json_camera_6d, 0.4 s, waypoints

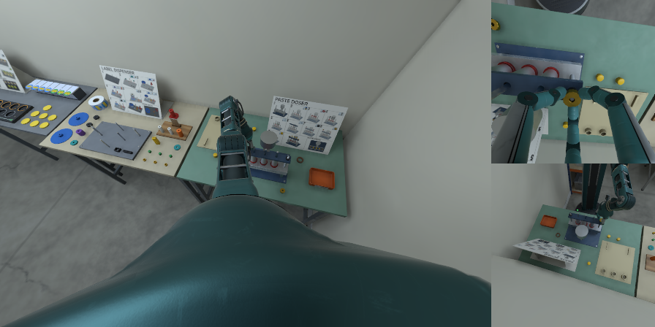R -13 -86 854, 0 49 87, -80 -52 29, 23, tips 0 -21 152, 16 9 152, -17 10 152. Base. Camera 902, 0 -49 -87
{"arm": {"position": [-0.013, -0.086, 0.854], "rotation": [-0.600, 0.696, -0.393, -0.800, -0.525, 0.292], "gripper": 0.023, "thumb": [0.000, -0.021, 0.152], "index": [0.016, 0.009, 0.152], "middle": [-0.017, 0.010, 0.152]}, "base": [0.000, 0.000, 0.000]}

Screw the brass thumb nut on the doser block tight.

{"arm": {"position": [-0.012, -0.086, 0.852], "rotation": [-0.582, 0.710, -0.396, -0.813, -0.511, 0.278], "gripper": 0.024, "thumb": [0.000, -0.022, 0.152], "index": [0.017, 0.010, 0.152], "middle": [-0.018, 0.010, 0.151]}, "base": [0.000, 0.000, 0.000]}
